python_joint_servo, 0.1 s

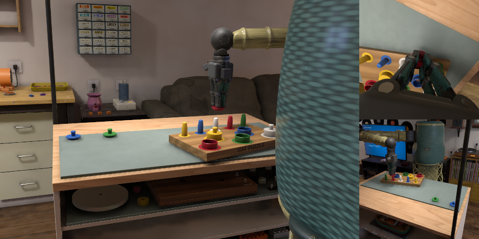R joints 98 56 82 113 93 87 -110, 685 -252 135, 1 0 -100, -23 -97 0, 13. Torso joints 604. Camera -240 676 380, 76 -61 -24, -62 -78 2
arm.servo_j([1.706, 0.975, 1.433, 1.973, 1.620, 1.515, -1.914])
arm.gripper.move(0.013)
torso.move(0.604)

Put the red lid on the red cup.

arm.servo_j([1.721, 0.945, 1.431, 2.057, 1.637, 1.513, -1.802])
arm.gripper.move(0.000)
